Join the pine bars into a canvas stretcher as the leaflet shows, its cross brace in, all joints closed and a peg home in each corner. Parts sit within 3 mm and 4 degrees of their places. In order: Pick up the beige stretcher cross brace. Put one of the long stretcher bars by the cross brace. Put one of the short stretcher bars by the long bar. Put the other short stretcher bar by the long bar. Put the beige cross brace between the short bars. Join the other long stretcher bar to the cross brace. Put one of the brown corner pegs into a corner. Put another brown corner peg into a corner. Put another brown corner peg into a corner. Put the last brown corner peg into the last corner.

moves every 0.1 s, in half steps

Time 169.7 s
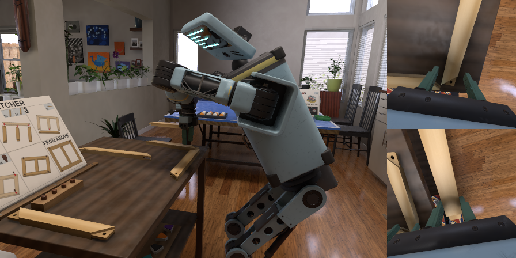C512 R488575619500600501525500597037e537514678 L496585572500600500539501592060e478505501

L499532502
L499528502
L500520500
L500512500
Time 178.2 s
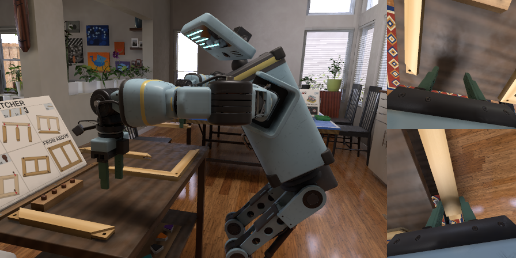C512 R488575619500600501525500597037e537514678 L449576423500600500525499597060e522515399

L485502378500502500500
L488508389
L489514408
L494526445
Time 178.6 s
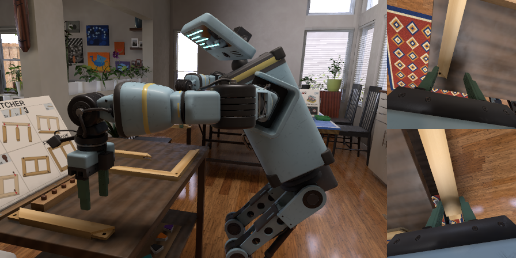C512 R488575619500600501525500597037e537514678 L446577399501600501526499597060e523517399

L496532478
L497522495
hold
L500502500
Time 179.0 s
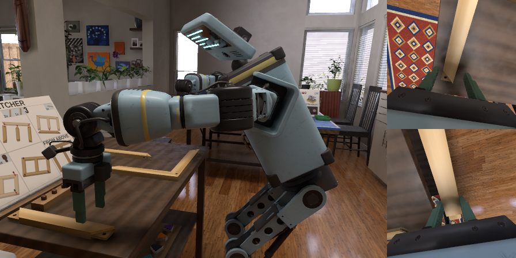C512 R488575619500600501525500597037e537514678 L445581396500600501526499597060e522518399

hold
L500502500
L498514499498502499500
L499526498
L497534497e496502501
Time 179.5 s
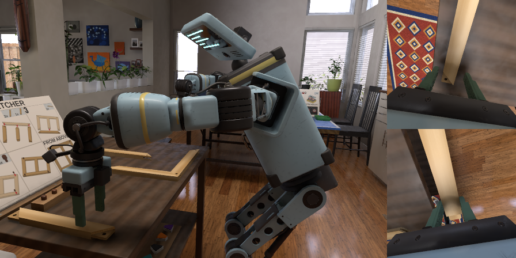C512 R488575619500600501525500597037e537514678 L445585396501600500527500596060e521518399

L496536499499502502500e492500500
L498530499
L500522500
L500512500
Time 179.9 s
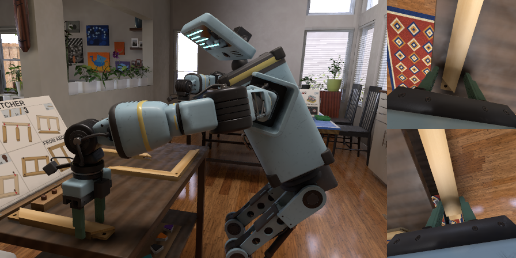C512 R488575619500600501525500597037e537514678 L445591395500600499528501596060e520519400

hold
L500502500
hold
L500500500500500500460
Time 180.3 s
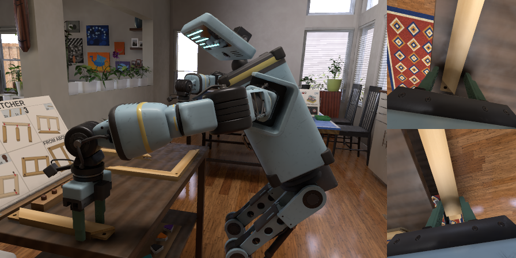C512 R488575619500600501525500597037e537514678 L445592395500600499528501596060e520519400

L500498500500500500460
L500498500500500500460
L500500500500500500460
L500500500500500500490
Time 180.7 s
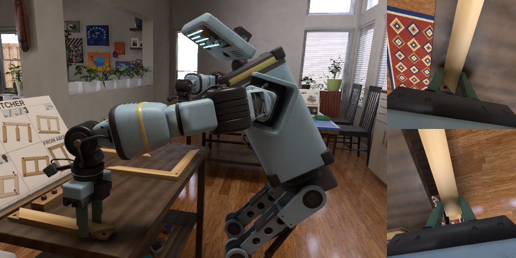C512 R488575619500600501525500597037e537514678 L445592395500600499528501596037e520519400

L500500500500500500490
L500500500500500500490
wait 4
L500480500
L499458502
L503436513
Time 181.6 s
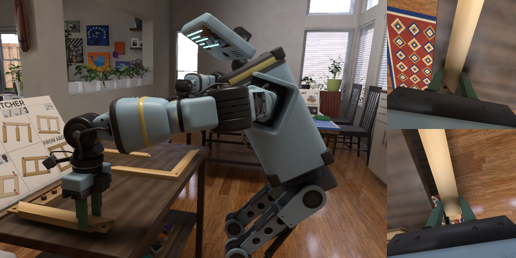C512 R488575619500600501525500597037e537514678 L445586396500600499528501596037e521518400

L509426529
L518444565500498500500
L525472600
L527490617e508492500
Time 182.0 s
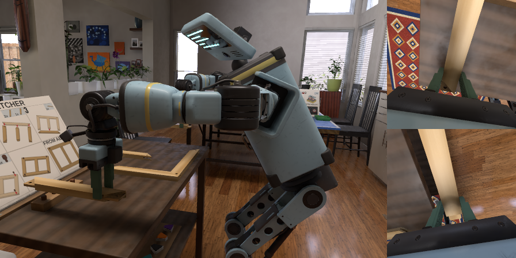C512 R488575619500600501525499597037e537514678 L449575413500600499527501596037e525517398

L529498622
L529500624
L531502624
L530502626502498501500e469484516
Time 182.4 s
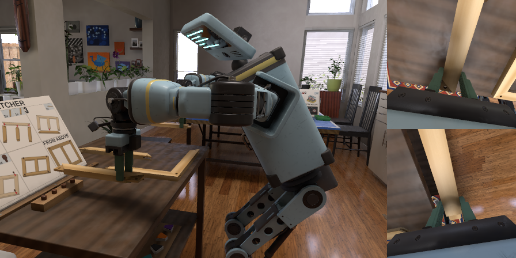C512 R488575619500600501525499597037e537514678 L456575440500600499527501596037e522515399

L528502626e459480522
L528500626e451476528
L530500626e442472538
L531500624e436474547
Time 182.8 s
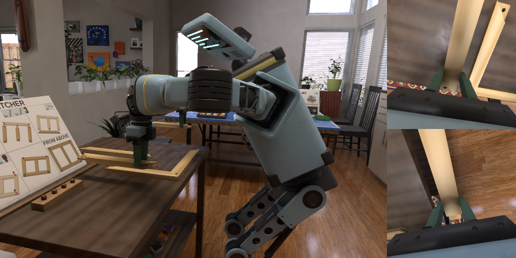C512 R488575619500600501525499597037e537514678 L462575467500600499526501597037e511510406

L529500624502498499500e431478556
L529500624e428474570
L530502626e427476578
L530500626e429480587
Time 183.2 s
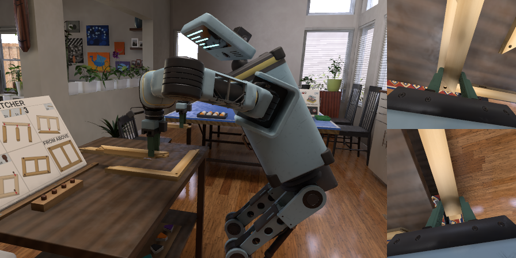C512 R488575619500600501525499597037e537514678 L469575494501600499525501597037e495504421

L531500624502500501500e435478594
L529500624e442480602
L529500622e448488608
L529498624502498501500e457490615
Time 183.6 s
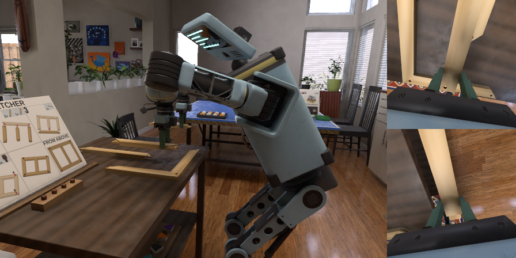C512 R488575619500600501525499597037e537514678 L476575522501600499524501597037e481500444

L531498624e466492619
L531500622e476496622
L529502622502500501500e485500618
L529508617e493508612
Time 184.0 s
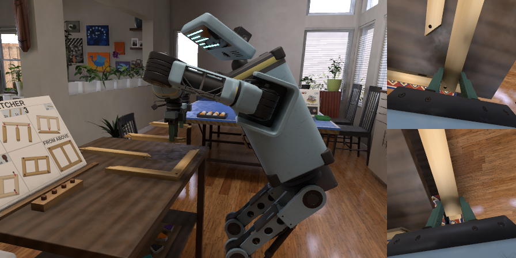C512 R488575619500600501525499597037e537514678 L482576549501600499523501597037e475499472

L526520604e499518603
L518544573e500528577
L507562537e498534545
L501560513
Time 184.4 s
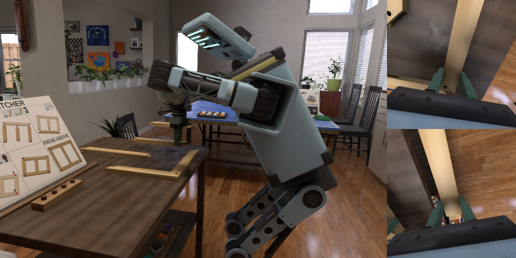C512 R488575619500600501525500597037e537514678 L486586562501600499524500597037e475505490

L498546501
L498522499
L500508500
hold
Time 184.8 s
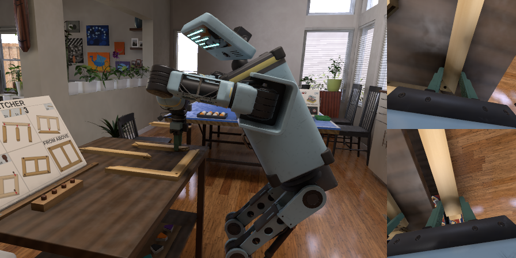C512 R488575619500600501525500597037e537514678 L486591563500600500524500597037e475509491

hold
hold
L503504497502498501500
L505508495
L507506496
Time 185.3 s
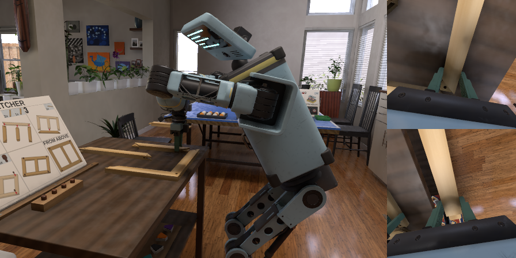C512 R488575619500600501525500597037e537514678 L486591562500600501523499597037e474509490

L511504497
L520504495
L529504493
L534502490
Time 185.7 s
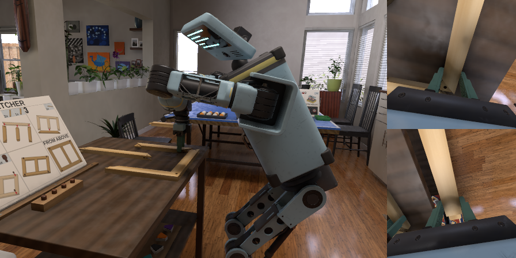C512 R488575619500600501525500597037e537514678 L489591561500600500523500597037e474509490

L536502491
L529502491500500500500
L520502493
L514502495
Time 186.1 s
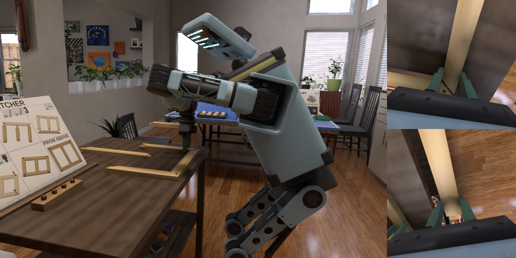C512 R488575619500600501525500597037e537514678 L496591559500600500523500597037e475508490

L509502496
L507502498
hold
hold
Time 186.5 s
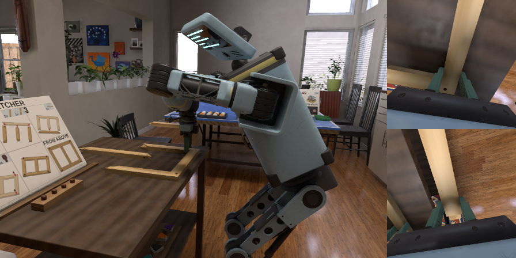C512 R488575619500600501525500597037e537514678 L497591559500600500523500597037e475508490

hold
L502504501
hold
L504502501
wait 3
L502504501500500500513
hold
hold
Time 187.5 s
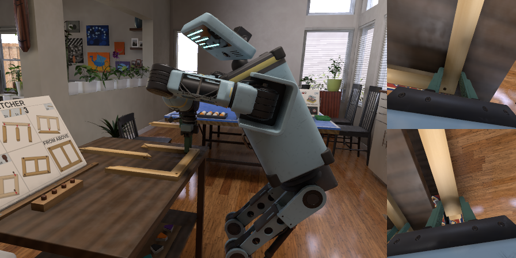C512 R488575619500600501525500597037e537514678 L498591559500600500523500597037e475508491

hold
hold
hold
hold
hold
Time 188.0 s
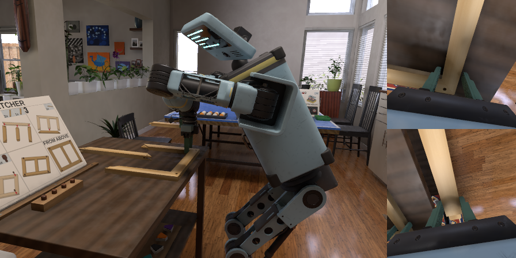C512 R488575619500600501525500597037e537514678 L498592559500600500523500597050e475508491

L500480500
L498460499
L493442496
L483432493500500500503
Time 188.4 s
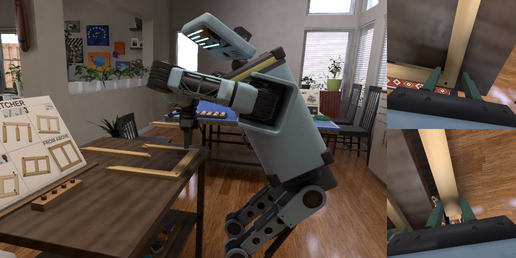C512 R488575619500600501525500597037e537514678 L497584559500600500523500597050e475504489

L457444484
L428466476500502500503e499488458
L412484472e497500458
L409496469e496506460
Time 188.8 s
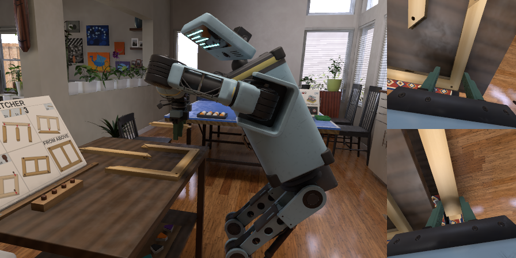C512 R488575619500600501525500597037e537514678 L483575554500600500524500597054e475501480

L407500469
L407500469500500500504
L407500469
L407500469
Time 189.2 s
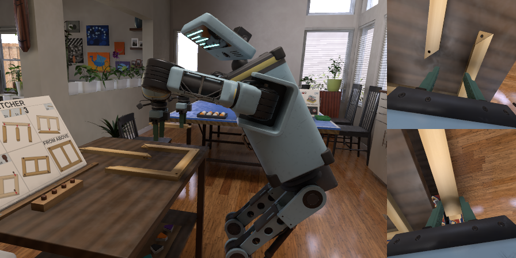C512 R488575619500600501525500597037e537514678 L462575547501600501524499597058e474505472

L408500471499502502500e498510493
L408500471499502502504e499508498
L414506473e498512499
L428516475500500500500
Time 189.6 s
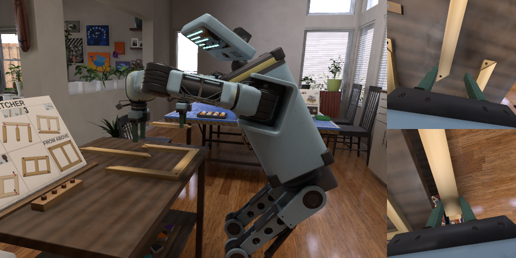C512 R488575619500600501525500597037e537514678 L445576541500600500525500597062e473508471

L454524486
L483532495
L496520501
hold
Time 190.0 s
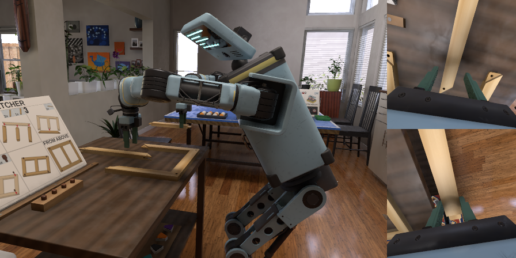C512 R488575619500600501525500597037e537514678 L436582539500600501525499597062e473512472

hold
L502514501
L500530500
L500538500
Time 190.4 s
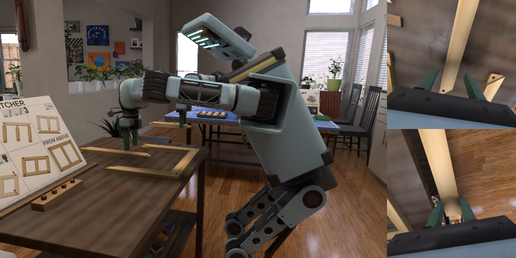C512 R488575619500600501525500597037e537514678 L436585539500600500525500597062e472514472

L500538500
L500532500
L500524500
L500512500499500502500
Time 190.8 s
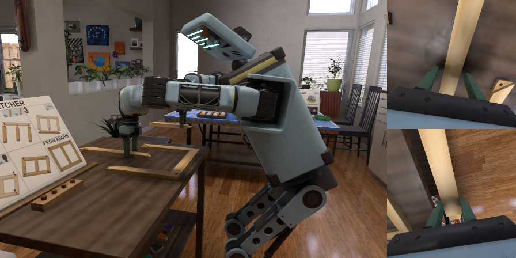C512 R488575619500600501525500597037e537514678 L436591539500600500525500597062e472518473

hold
hold
L500500500500500500460
L500500500500500500460
L500500500500500500460
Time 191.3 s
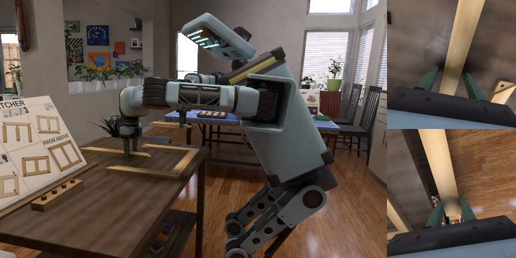C512 R488575619500600501525500597037e537514678 L436592539499600500525500597062e472518473

hold
L500500500500500500460
L500500500500500500460
L500500500500500500490
L500500500500500500490
L500500500500500500490
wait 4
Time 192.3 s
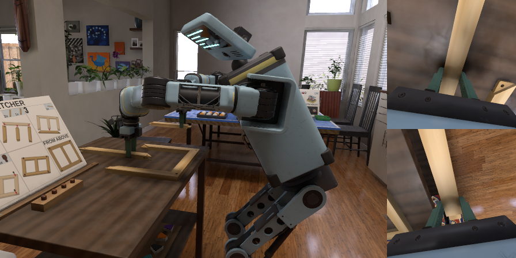C512 R488575619500600501525500597037e537514678 L436592539499600500525500597038e472518473

R499500481 L500482500e502482499
R494500459 L501460498
R493500434 L500436492500502500500
R491500411 L504430478500506500500
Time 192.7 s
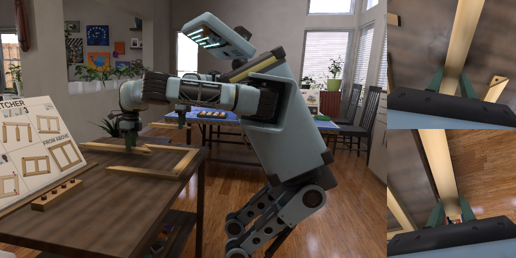C512 R487575613500600501525499597037e529512674 L436586538500600500525500597038e473513472

R489498394 L504442447500516500500
R488498383e404482425 L507466419501524498500
R487500378e407482413 L509484405500528500500
R486500380498498499500e415488407 L510496399498530499500e523492413
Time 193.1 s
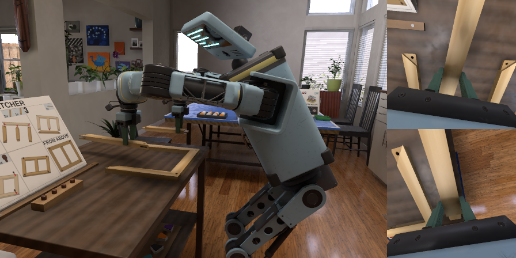C512 R484575585500600501525499597037e508509657 L438575522499600501541500591038e476508456

R488498381e425494401 L511500397498530499500e527496414
R486496380e433492395 L508496401500530500500e532496418
R486502380e442498391 L510502399498530499500e536506419
R486500380e453500390 L508500399498530499500e542504420
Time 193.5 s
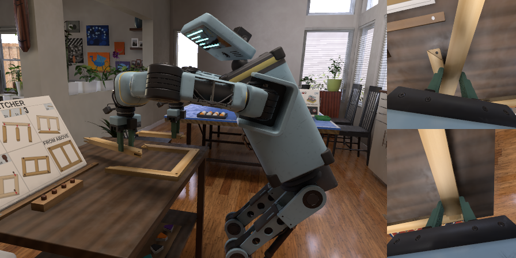C512 R481575562500600500524499597037e493508634 L440575503500600500559500581038e483508437

R488500381e462502386 L509500403500528500500e541504430
R488502383e470506386 L509498411500526500500
R488512389e480512395 L508500432500520500500
R487524401e489516404 L504500453500514500500
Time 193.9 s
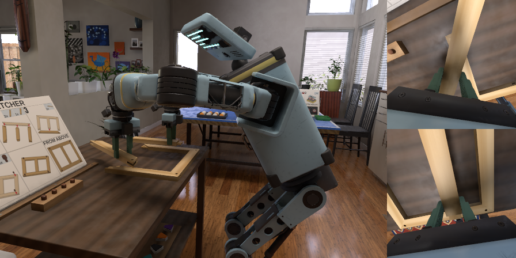C512 R479576533500600500524499597037e486509608 L442575481500600501576500565038e492509423

R490546435 L502500478
R494560469
R496556491498500501500 L499498502
R498542499
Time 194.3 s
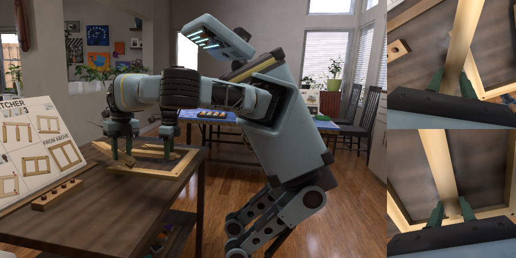C512 R477588523500600500524500597037e485516598 L443576478500600500578500563038e493510421

R499522502 L500500500500500500500
R499506502
hold
hold
R500502500
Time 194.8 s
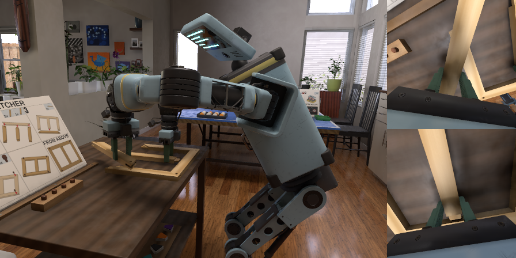C512 R477591523500600500524500597037e485518598 L443576478500600500578500563038e493510421

R500506500
R501510502
R504510501
R509506498
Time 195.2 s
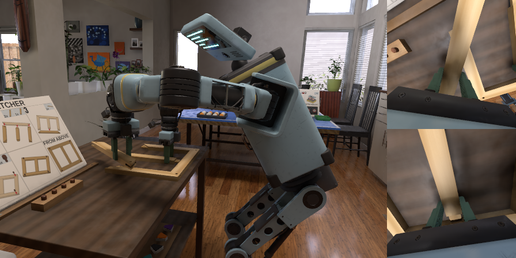C512 R477592523500600500524500597037e485518598 L443576478500600500578500563038e493510421

R518506496
R522504496
R522502494
R522502496
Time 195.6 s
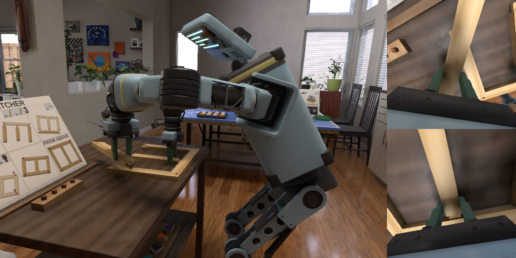C512 R481592522500600500524500597037e485518597 L443576478501600500578500563038e493510421

R516502496
R511502497 L500498500
hold
hold
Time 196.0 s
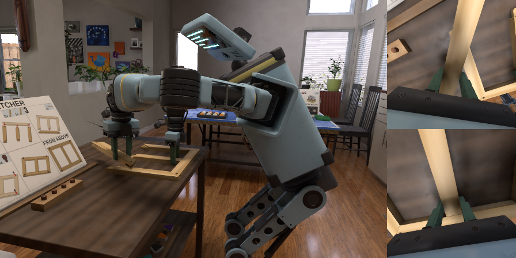C512 R484592522500600500524500597037e485518597 L443576478500600500578500563038e493510421

hold
R500504500500500500513
hold
hold
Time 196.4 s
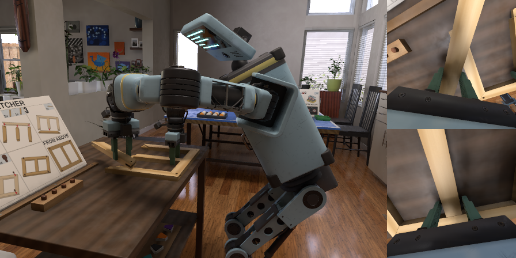C512 R484592522500600500524500597050e485518597 L443576478500600500578500563038e493510421

hold
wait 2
R500478500 L491500518500512500500
R501454502 L481500540500526500500
R504432509500496500500 L468500566500542500500
